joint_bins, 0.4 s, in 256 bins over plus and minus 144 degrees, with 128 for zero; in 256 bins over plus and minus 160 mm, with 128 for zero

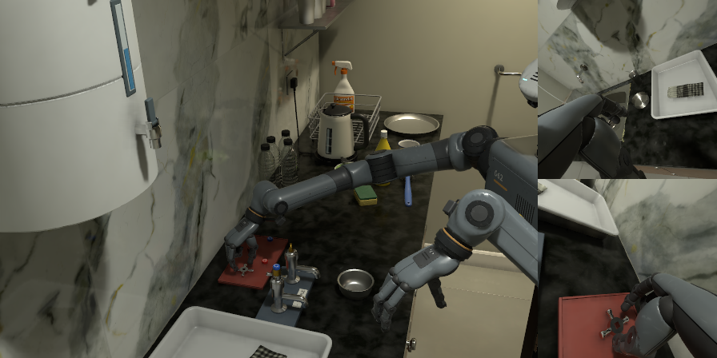R joints 54 46 -48 55 71 -48 -3, 757 -338 901, 0 0 -100, 96 28 0, 21, tips 17 21 124, 26 72 125, 6 44 75, -13 40 67. L joints 32 75 1 126 71 -97 43, 523 307 1208, 0 0 -100, -100 0 0, 96, tips 17 13 122, 29 -106 123, 6 -107 125, -18 -107 121. Torso joints 685. Base. Camera 890 1052 1895, -14 -88 -46, -98 19 -5

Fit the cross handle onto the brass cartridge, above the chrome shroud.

128 127 128 126 128 129 127 55 128 128 128 128 128 128 128 128 128 128 128 128 128 128 128 128 128 128 128 255 128 128 128 128 128 128 128 128 128 128 128 128 128 128 128 128
